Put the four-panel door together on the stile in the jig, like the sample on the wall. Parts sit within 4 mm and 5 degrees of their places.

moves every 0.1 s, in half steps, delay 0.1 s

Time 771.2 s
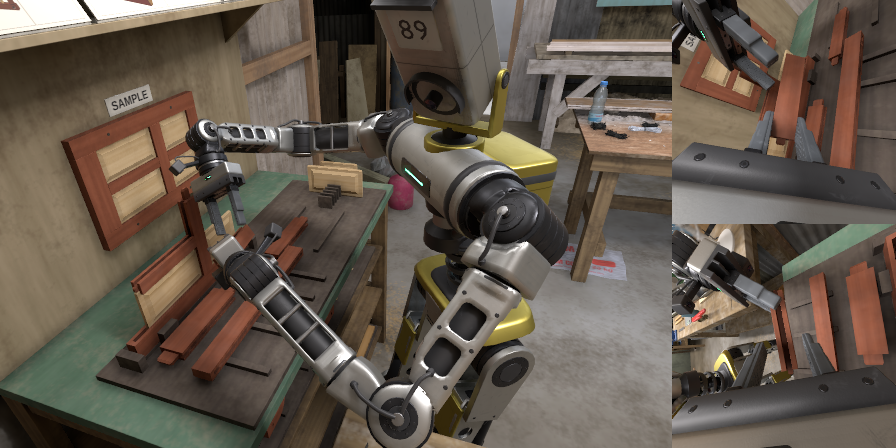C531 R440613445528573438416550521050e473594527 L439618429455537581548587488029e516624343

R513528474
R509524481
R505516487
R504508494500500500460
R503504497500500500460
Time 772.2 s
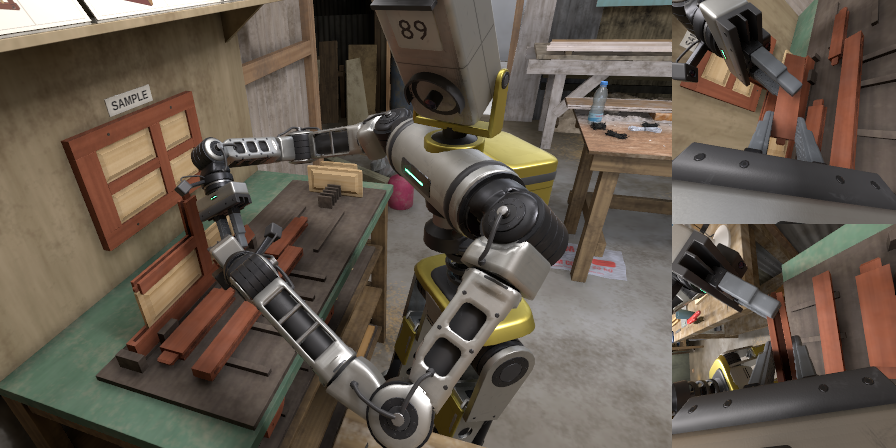C531 R443620438528573438416550521023e472598525 L439618429455537581548587488034e516625343

hold
hold
L504498494
L510492482
L519484465
L529478452e528496465
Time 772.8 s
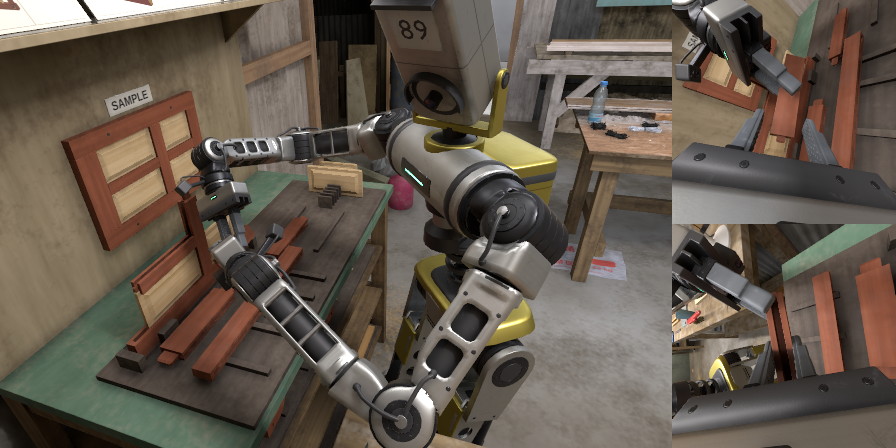C531 R443620438528573438416550521023e472598525 L440618428454536581548587488054e517624341

L530478446e532496464
Re499492503 L528478450
R497500508501500502500 L520484467
R494502520500500504500 L511492482
R489506543502502510500
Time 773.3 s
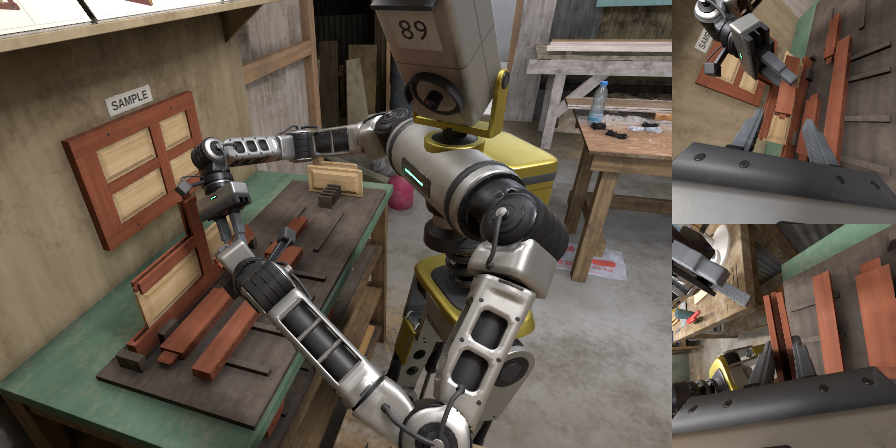C531 R443620439528574438416549521023e472597526 L447612415454536581548587488054e525623332

R482512567505504515500
R476514592506504523500
R470516608508504527500
R468518618509506529500
R466520623509506529500
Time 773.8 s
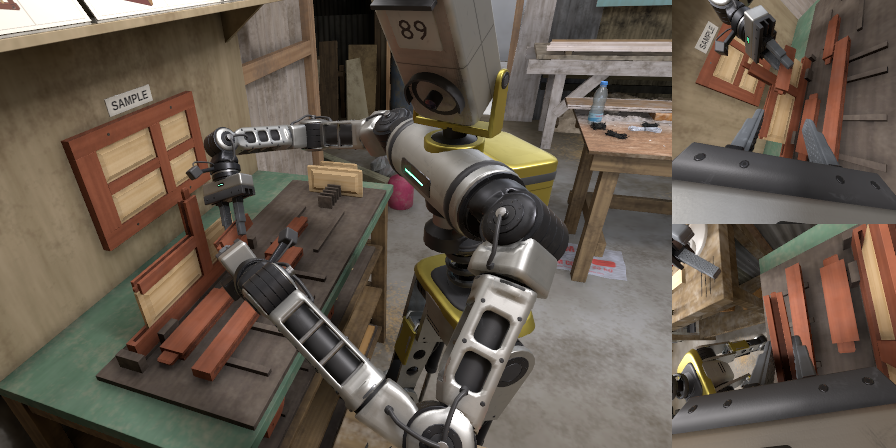C531 R437623459512580441409533526023e483593539 L447612414454536581548587488054e525622331

R466518623509506529500
R465516620509506529500
R457516603509506524500
R450514582506504519500
R445514552505502511500 L499500498
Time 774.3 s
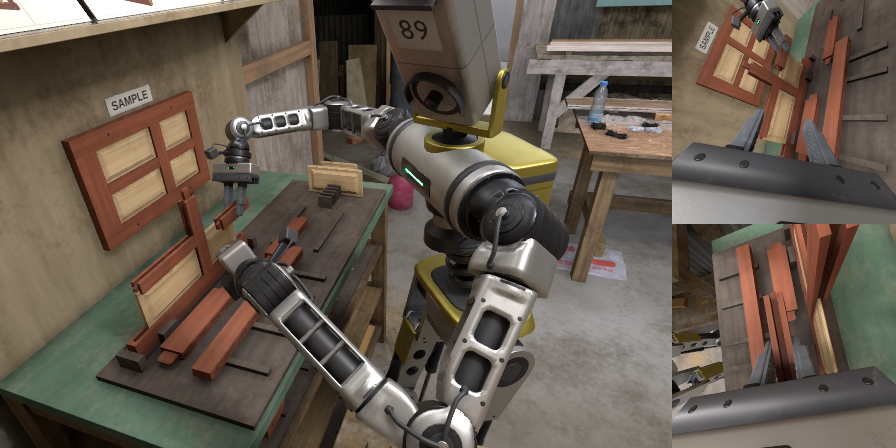C531 R427628491487584448406506533023e499585552 L447612414454536581548587488054e525622331

R449512528
R463508510
R479504503
R492500502
hold
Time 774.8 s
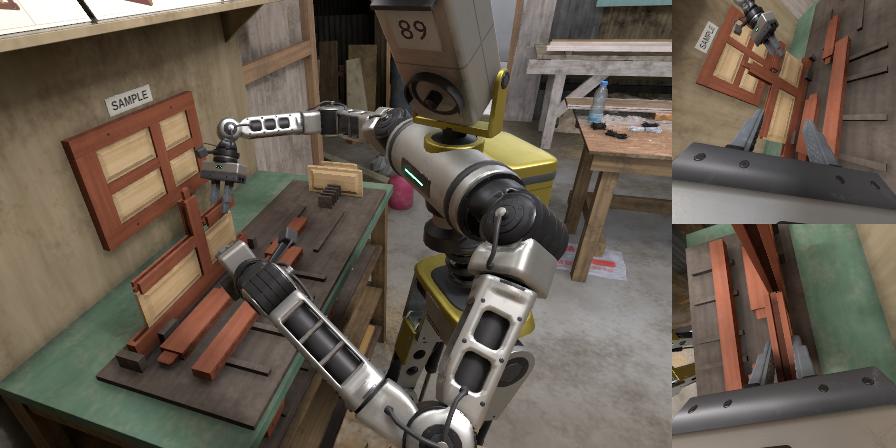C531 R416631499483585450406501533023e494588549 L447612414454536581548587488054e525622331

hold
R501500497
hold
hold
R500500500
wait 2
R498500496498500501500
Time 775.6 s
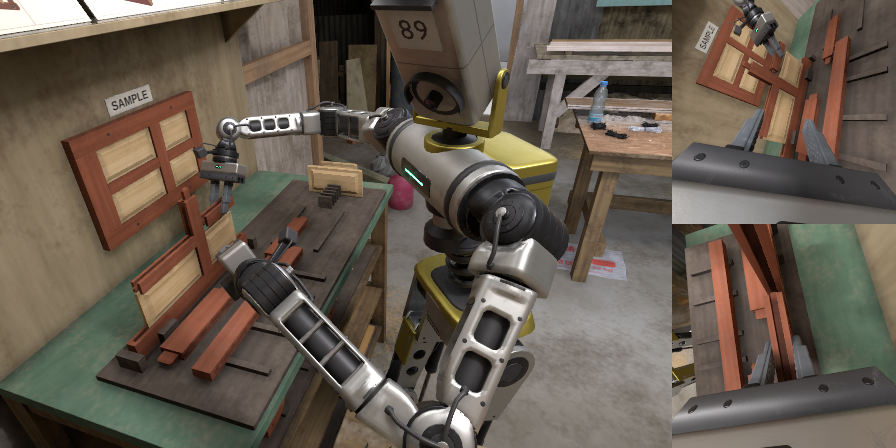C531 R416631499483585450406501533023e494588549 L447612414454536581548587488054e525622331

R498500495
R496502491
R494506487
R493508485
R495510489
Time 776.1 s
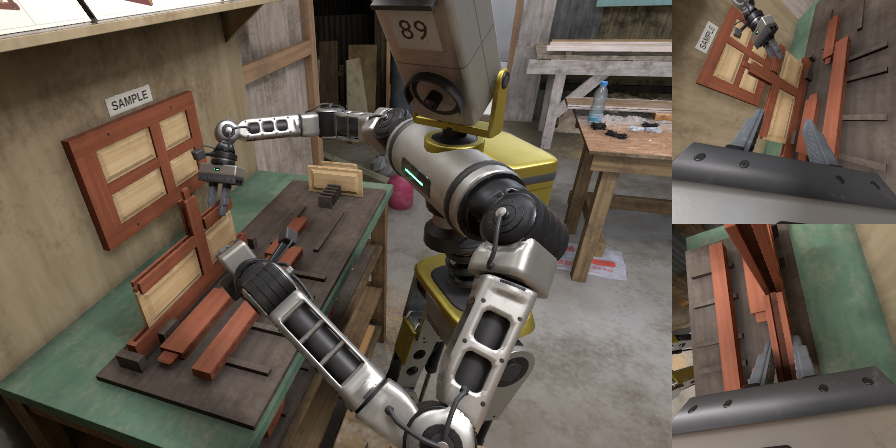C531 R415632497483584449406501533023e493589548 L447612414454536581548587488054e525622331

R498512492
R499514494
R498514496
R500514500
R500512500
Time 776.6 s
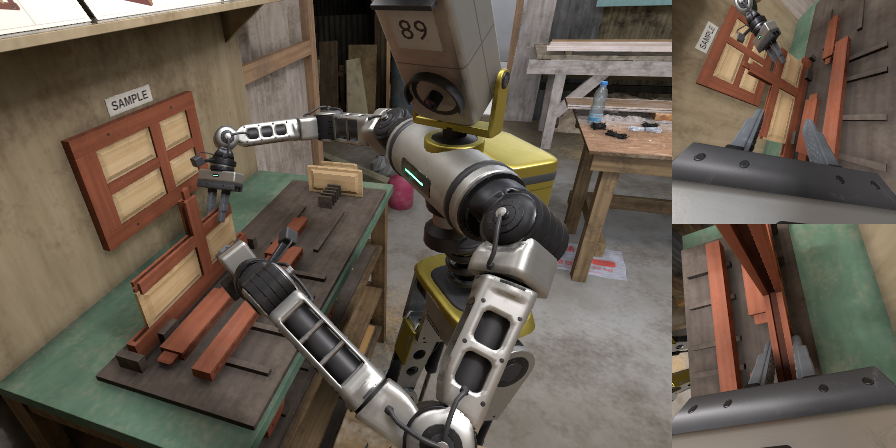C531 R414636495483584449406501533023e492591547 L447612414454536581548587488054e525622331

R500508500
hold
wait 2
R500502500498500501521 L500506496499498498500
R500500500 L498512486498498496500
R501494502 L497526470496498491500
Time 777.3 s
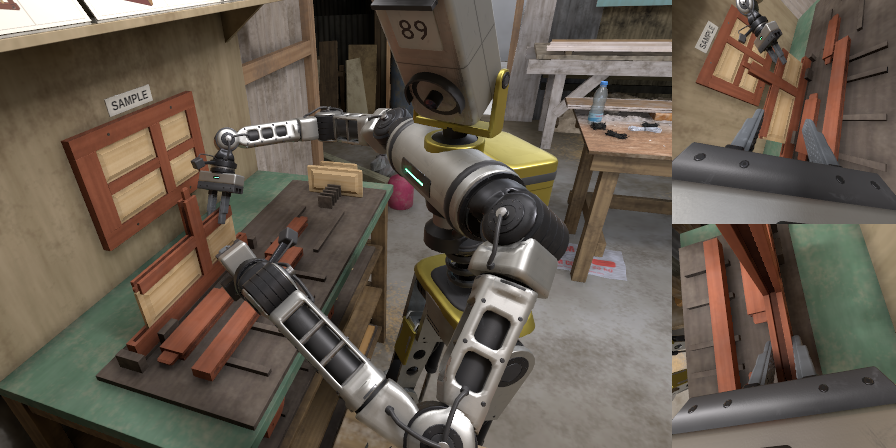C531 R414636495482584449406500533028e492591547 L447612414454537581548587488054e525622331

R502482504 L496538453494496487500
R503464507 L497546440493494485500
R508450507 L497550431493494485500
R520444504 L500544438494494487500
R531446497500500500520 L502534451495494489500
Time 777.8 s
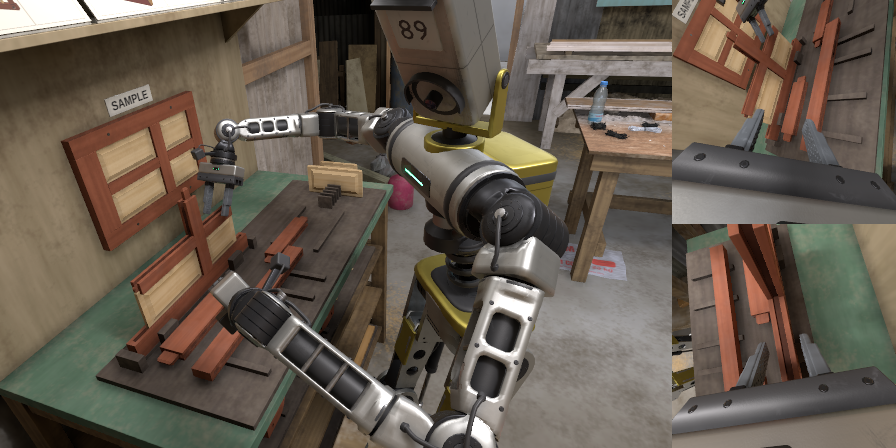C531 R415629496482584449406500534044e493589548 L446622400455546577558580486054e531621326

R544462476 L503520468497496493500
R554482454498500501538 L501512482
R556504430496502502500 L498506492499500498500
R553522414496502502511
R539548407494502501500
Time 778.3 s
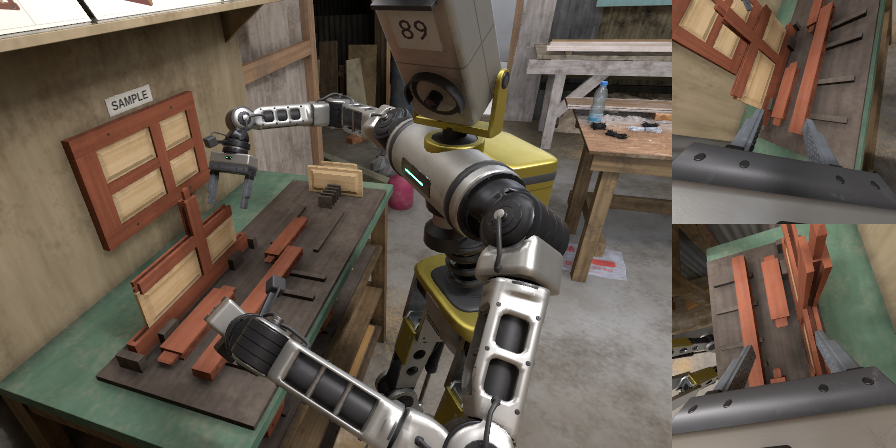C531 R427621487481583448406499534084e499583552 L447628392456550575563576486054e534620324

R520568409492502502500e475526483
R497584422493500503500
R477592436493498503500
R464596450493498503500
R458590462493500503500
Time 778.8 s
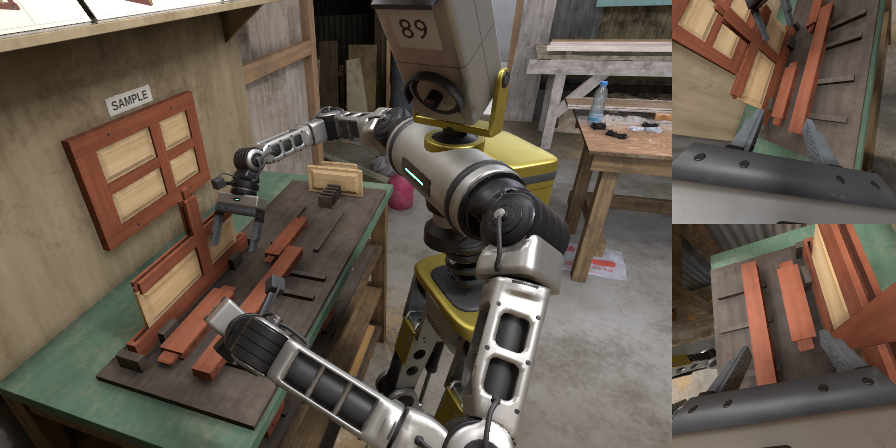C531 R430641464479580444406500535095e493593547 L447628392456550574563576486054e534620324

R463574473495500502500
R470558483496500502500
R481536491
R489518496499500503500
R496508500
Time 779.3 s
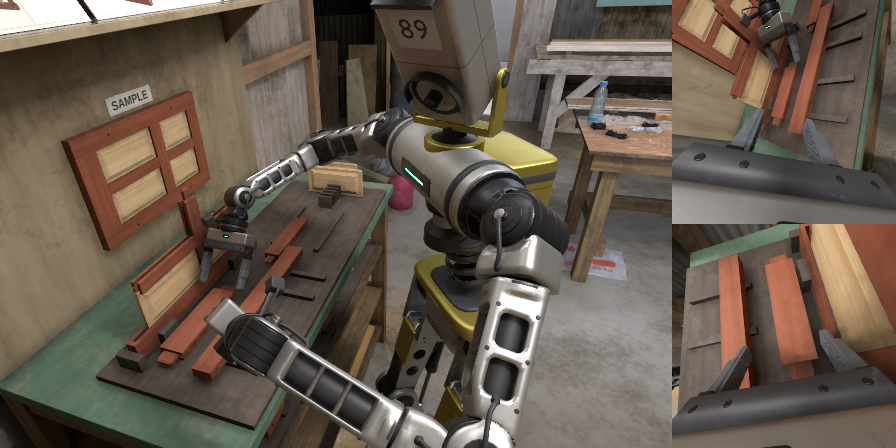C531 R422659457478577440406500534095e487604538 L446628392456550574563576486054e534620324

hold
hold
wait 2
R498504496
R496510491499500498500
R495520485
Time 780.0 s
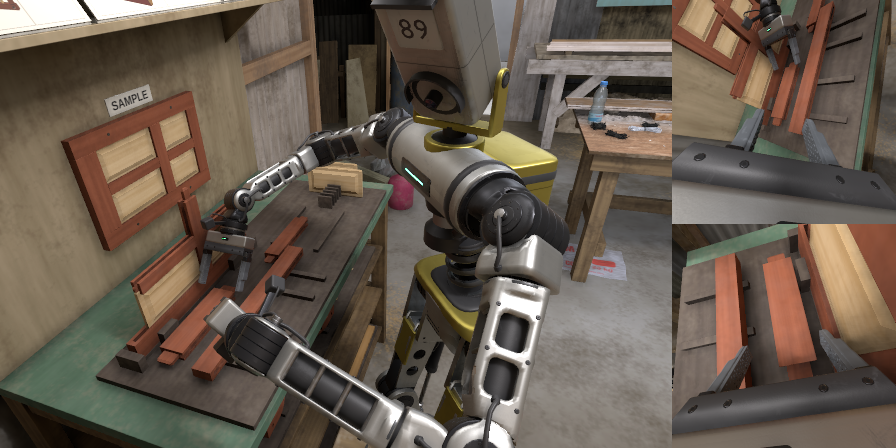C531 R421660457477576440406499534095e486605538 L447628392456550575563576486054e534620324

R493528479
R493532475
R492532473
R492530477
R494524481500500500500
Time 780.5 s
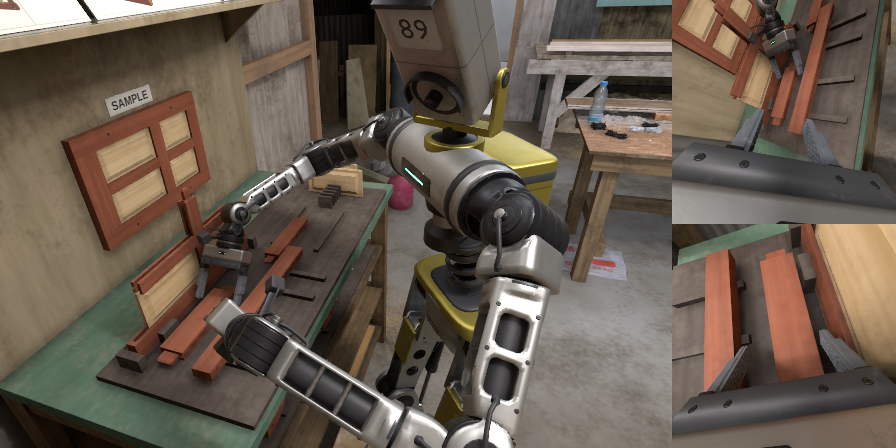C531 R419667451478576439406500534095e484610532 L447628392456550574563576486054e534620324

R496516486
R497508493500500500460
R497504499500500500460
R498502501500500500460
R502502499500500500460 L500500500
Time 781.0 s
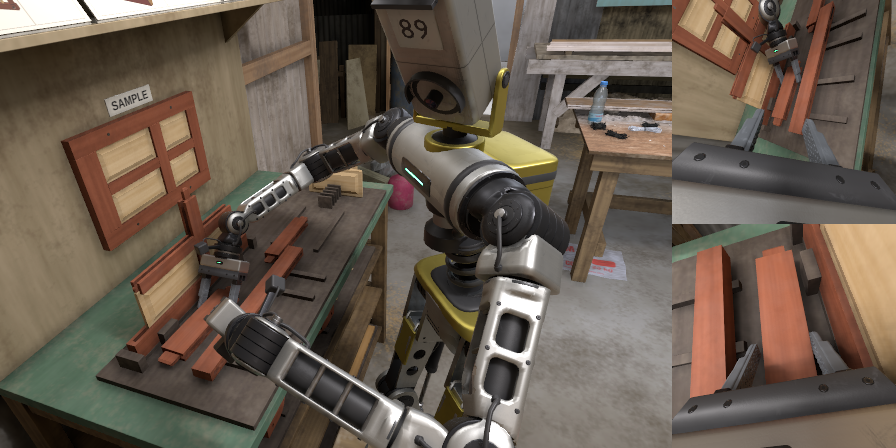C531 R418671448478576439406501534061e482612528 L447628392456550574563576486054e534620324

R500502500500500500490
R500496500502498499490
R500484500502498499490
R499466498501498502500
R498450496502496504500
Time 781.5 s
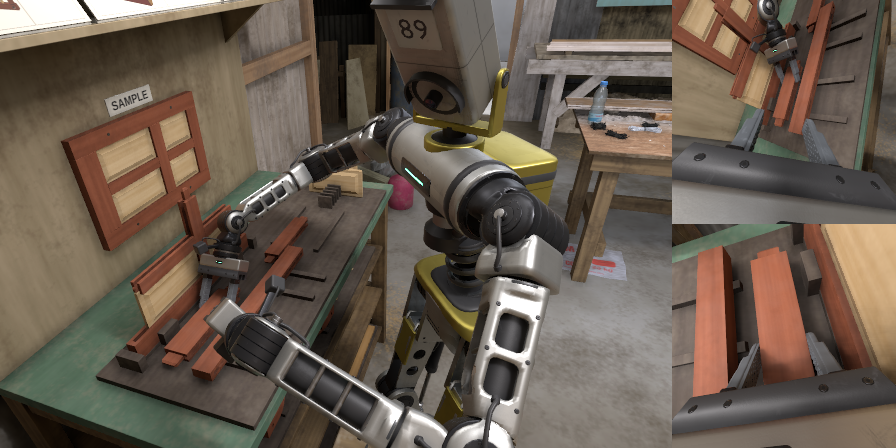C531 R418670448479577440406501534060e482612529 L447628392456550575563576486054e534620324

R500440485509486509500
R500436471516476517500
R497434460524466524500
R496434453530456528500
R491432451536452530500
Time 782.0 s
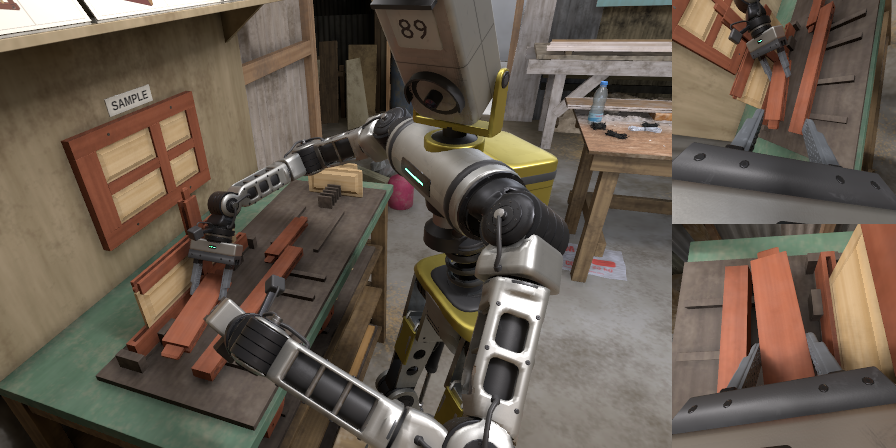C531 R418654442479582446402486516060e476606526 L447628392456550574563576486054e534620324

R487432453538454531500
R482432456539454533500
R475432459541456532500
R467432462543458531500
R462432465545460532500
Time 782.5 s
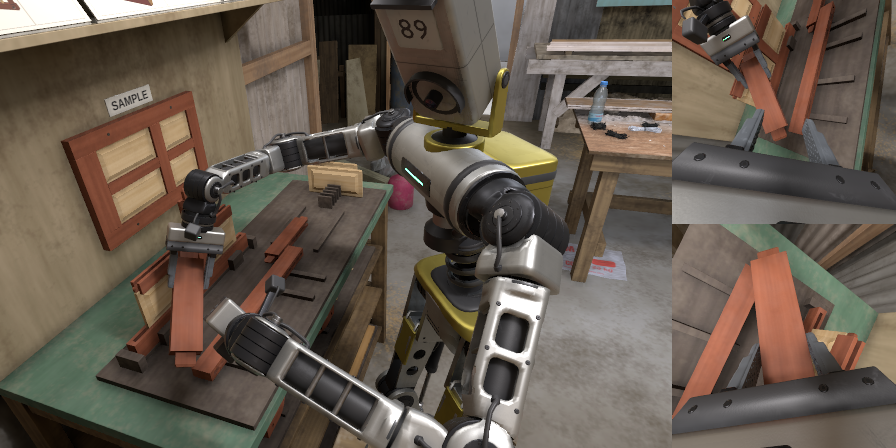C531 R414636430473591469415463463060e463595509 L447628392456550574563576486054e534620324

R456432467548462533500
R450430468550464532500
R445428470550468532500
R439428473551472534500
R438430475552476531500
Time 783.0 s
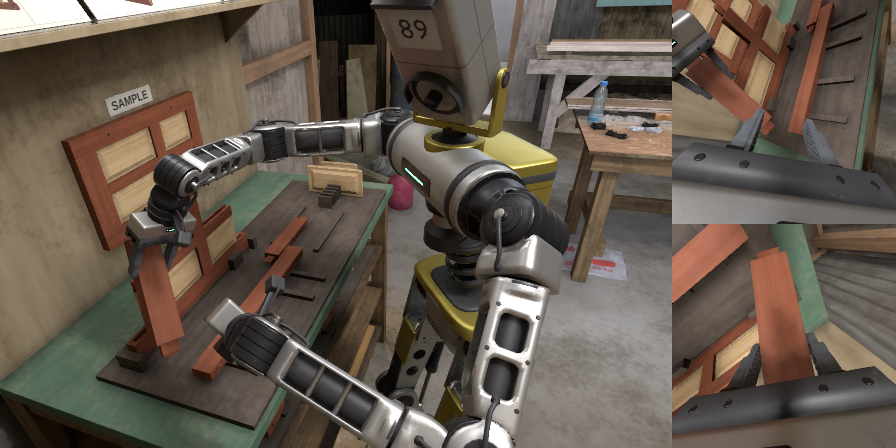C531 R399615420449586503450473418060e457575481 L447628392456550574563576486054e534620324

R441436476548480529500
R450446481539486524500
R461458487531492519500
R474474492519494513500
R487488495508496507500
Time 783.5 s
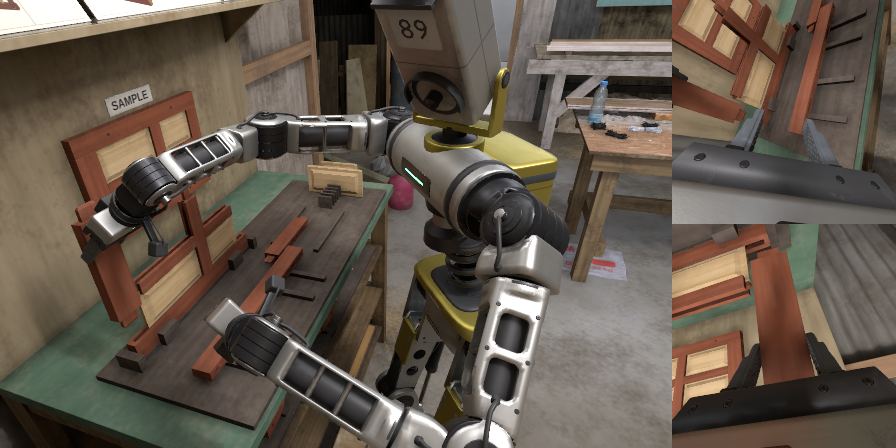C531 R386601416431568524465497406060e461568465 L447628392456550574563576486054e534620324

R496496500503500503500
hold
hold
hold
hold
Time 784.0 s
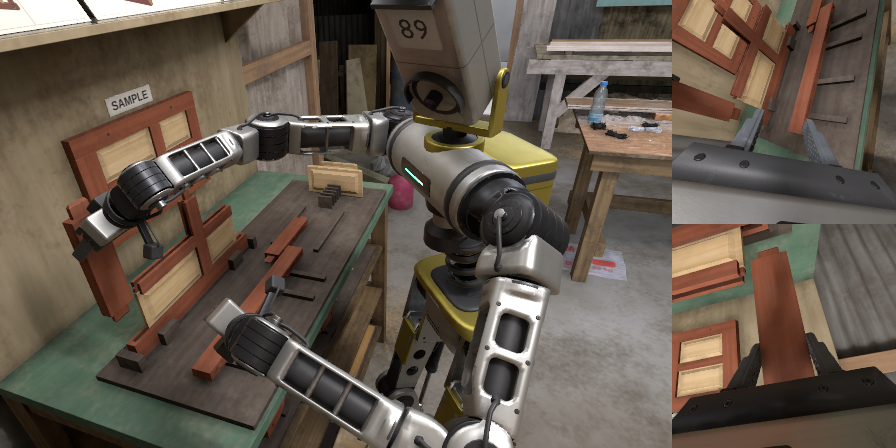C531 R385599415429565526466500406060e462568462 L447628392456550575563576486054e534620324

hold
R501500502
R502500505501500502500
R507500510
R508498514
R507500516
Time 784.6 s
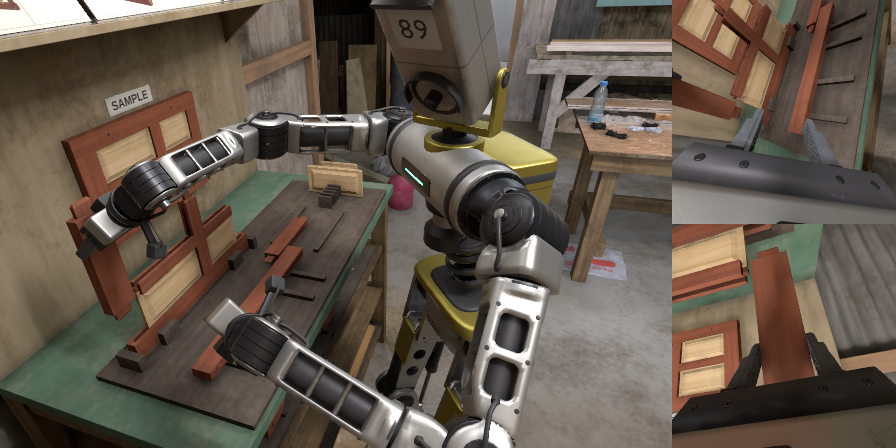C531 R386599417428564526466500406060e461567466 L447628392456550575563576486054e534620324

R506504513
R504512509
R502518505
R502528504
R501536502
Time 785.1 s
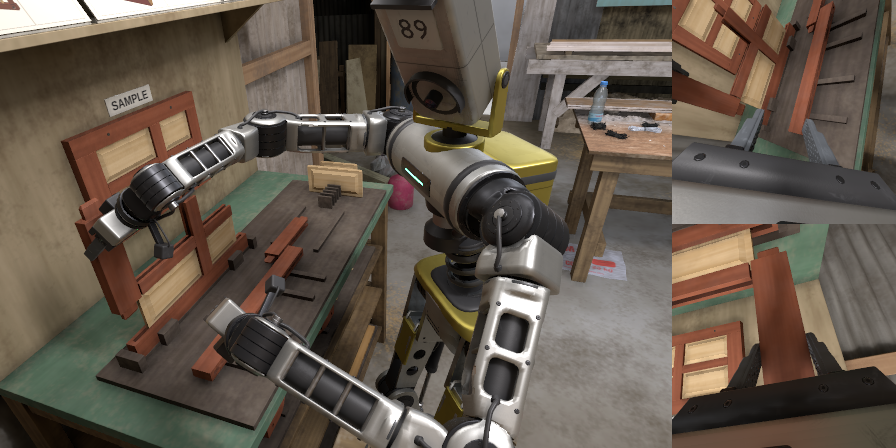C531 R387603419428564526466500406060e460568469 L447628392456550575563576486054e534620324

R500542500
R500544500
R500542500
R501534502
R502526499
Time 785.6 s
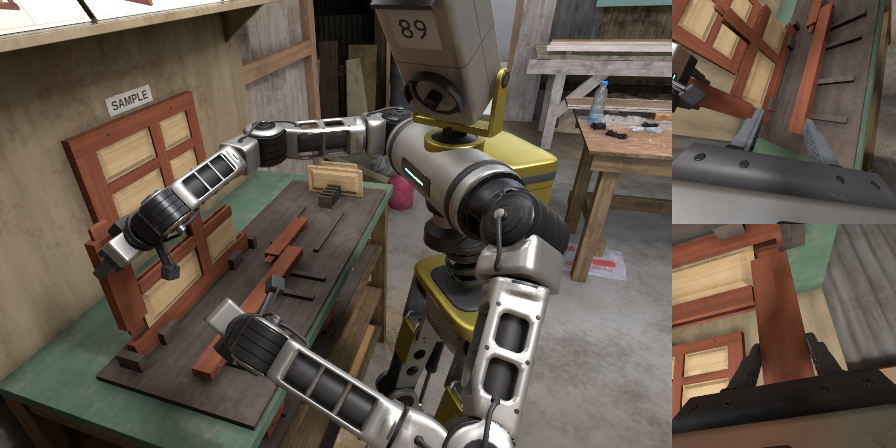C531 R387614420428565526466500406060e459574469 L447628392456550574563576486054e534620324

R502522499
R500522500
R500522500
R500522500
R500522500
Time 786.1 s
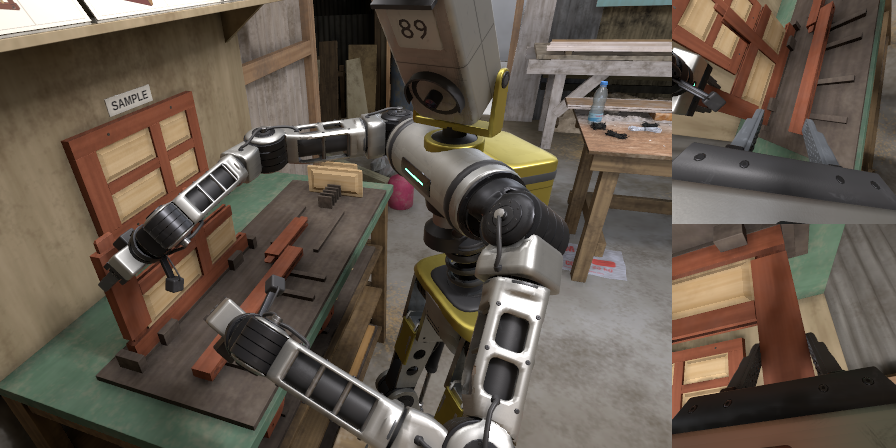C531 R387621420428565526466500406060e459578469 L447628392456550574563576486054e534620324

R500518500
R499512498
R499506498
hold
hold
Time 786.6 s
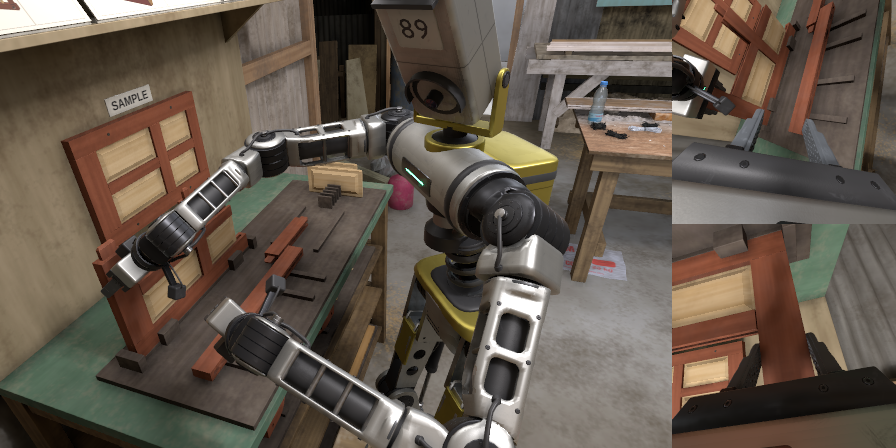C531 R387624419428564527466501406060e459579468 L447628392456550574563576486054e534620324

R500504500500500500520
hold
R498502501
hold
R501498502
